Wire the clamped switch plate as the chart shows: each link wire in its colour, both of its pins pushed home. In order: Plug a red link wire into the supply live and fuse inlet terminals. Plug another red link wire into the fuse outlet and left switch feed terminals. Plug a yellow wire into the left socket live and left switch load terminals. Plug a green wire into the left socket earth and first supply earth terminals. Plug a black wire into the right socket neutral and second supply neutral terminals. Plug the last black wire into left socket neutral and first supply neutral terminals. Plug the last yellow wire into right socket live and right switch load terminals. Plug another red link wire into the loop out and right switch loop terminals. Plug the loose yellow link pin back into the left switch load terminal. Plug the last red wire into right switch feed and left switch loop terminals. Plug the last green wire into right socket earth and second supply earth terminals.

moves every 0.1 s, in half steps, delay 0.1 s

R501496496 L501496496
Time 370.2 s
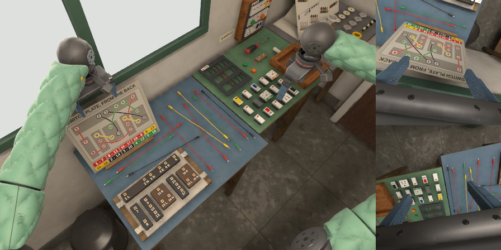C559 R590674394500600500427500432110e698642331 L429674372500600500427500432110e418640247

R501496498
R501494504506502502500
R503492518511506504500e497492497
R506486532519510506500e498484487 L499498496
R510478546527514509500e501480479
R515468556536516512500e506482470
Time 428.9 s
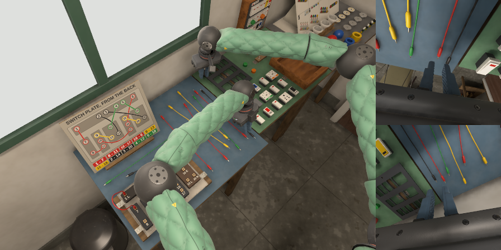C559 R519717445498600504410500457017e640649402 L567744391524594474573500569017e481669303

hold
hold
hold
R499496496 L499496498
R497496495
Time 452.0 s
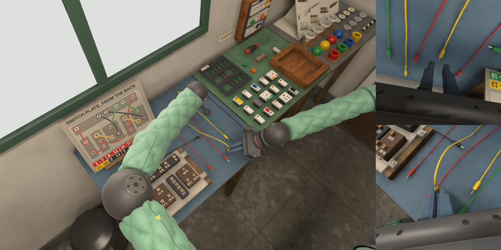C559 R546746368429571501502500600008e702670392 L495744416474594524431500428018e468649289

hold
hold
hold
R498498493 L498496493
R496498493
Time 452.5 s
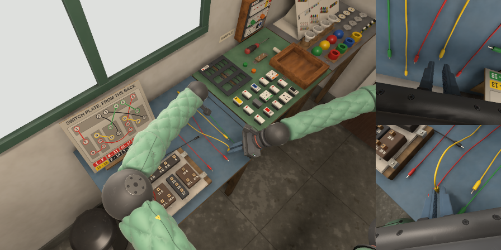C559 R546746368430571501502500600008e702670392 L496744416474594524431500428018e467649289

hold
hold
hold
hold
hold
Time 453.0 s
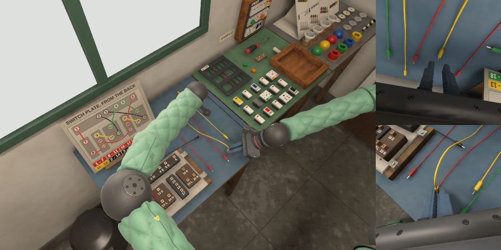C559 R546746367430571501502500600008e702670392 L495744415474594524431500428018e467649289

hold
L497506497513502512500
L494518498527506527500
L497528497535510536500
L497530497534510533500
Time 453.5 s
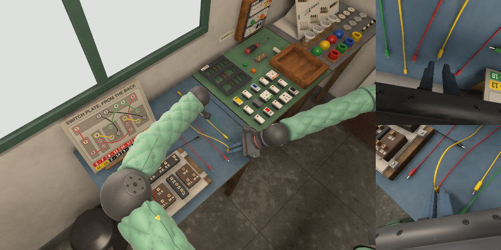C559 R546746367430571501502500600008e702670392 L494746415464586536429500430018e468645289

L499528498528508525500
L499524498520504517500
L499516498512502510500
L499508496
hold
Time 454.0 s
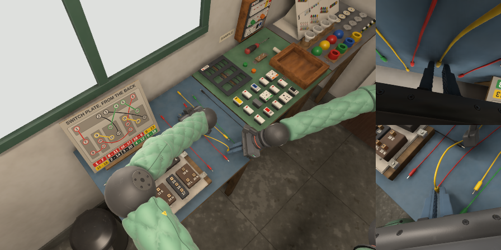C559 R546746368430571501502500600008e702670392 L494753415453570553426500433018e470647290

L499500496500500500483
hold
hold
hold
hold
hold
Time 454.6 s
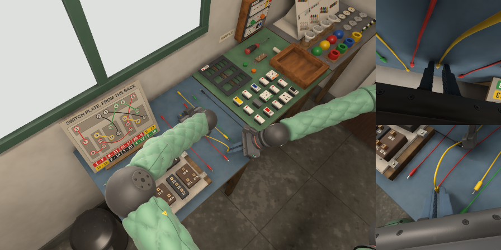C559 R546746367430571501502500600008e702670392 L494753415452570553425500433016e470647290

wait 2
L501498498
L501486498
R499494496 L499472496499498498500
R492484485 L493454481494492494500
R485470474e472484510 L486442462489484488500
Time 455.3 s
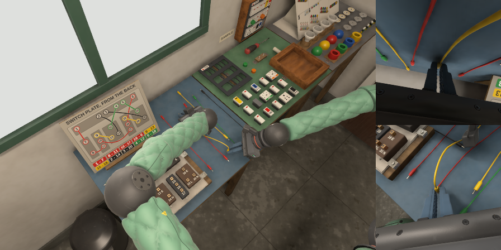C559 R546746367430571501502500600008e701670392 L494750415453571552426500432007e469644289

R473458467502500501500 L482432444484476483500
R466448462 L479428431483470480500
R461444457 L478424420482468478500
R457440455e442470520 L476424413480466475500e468468453
R451438454e431464519 L476422407480464469500e461472444
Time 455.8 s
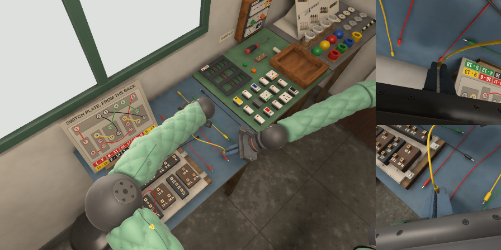C559 R538735359430571502502500600008e690664396 L489733399456584531444501417007e461632276

R450438453e428460518 L477422403481464467500
R450442451e426462515 L476426401483468466500
R448442453 L478430401486470464500
R445444454 L479436399487470460500
R445450454e419468511 L479442399488472459500
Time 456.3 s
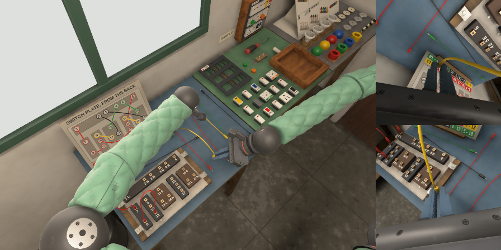C559 R524720347430571502502500600008e671653400 L483715375478597508470501405007e447627254

R445454456e418466508 L479448399490474459500
R445456456e415466503 L479452397492478458500
R443462455e415476503 L479462397494480458500
R441466455e412478500 L477472397494482456500
R438476456e412480500 L479486399496484457500
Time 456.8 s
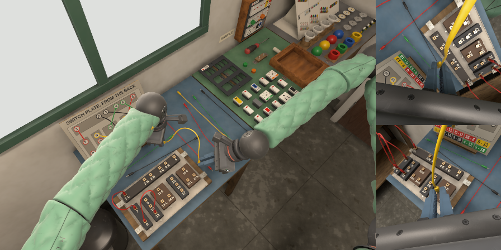C559 R510709336430571502502500600008e650644401 L477703349513599500491501400007e432632226

R436486455e403486495 L476498401496486457500
R437500453e401498495 L472514406498488460500
R437514452e397510494 L471532412498490460500
R437534447e391526494 L468556421500490460500
R436552443e385542492 L468576427501492463500
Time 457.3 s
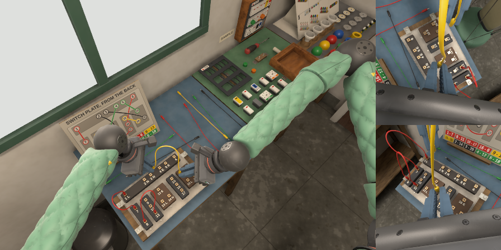C559 R493709325430571502502500600008e625643399 L470707325548588501502500400007e422650198

R443572447e395558493 L469590443501494469500
R457586456499500502500e412572494 L475594459502494473500
R472588468e432576496 L485588474501494477500
R486578479e453570498 L492574485501496482500
R495546488 L498542493
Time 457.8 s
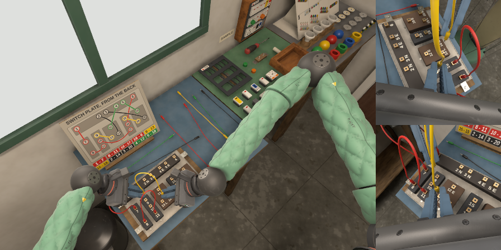C559 R480730313429571502502500600008e605659398 L463730314569572505508500400007e419668186

hold
hold
hold
hold
hold
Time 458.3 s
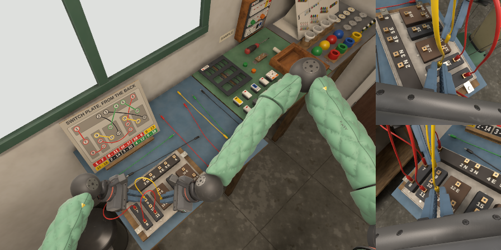C559 R480734312429571502502500600008e604661398 L463734313570571506508500400007e419669185

R503498503 L503498503
L505498506
hold
R504496501
hold
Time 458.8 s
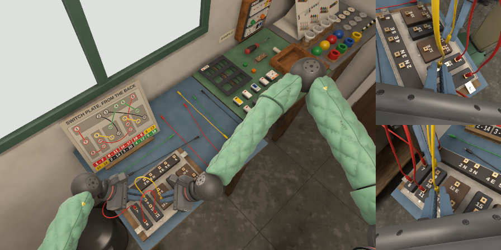C559 R480734313429571502502500600008e604661398 L463734314570571506508500400007e419670186

hold
R502498499
R502502499 L502500499
R502508499 L504508499
R502514499 L504514499
R502514499 L504514499
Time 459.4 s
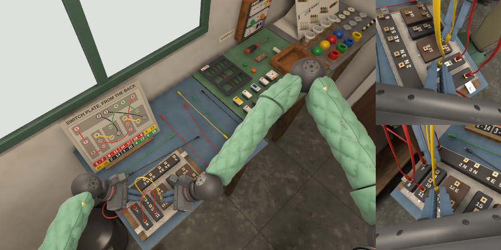C559 R480735313429571502502500600008e604662398 L463735314570571506508500400007e419670186

R504512499 L502512499
R504510499 L502510499
R504508499e494506498 L502508499
R502508501 L504508501
R502508501 L504508501
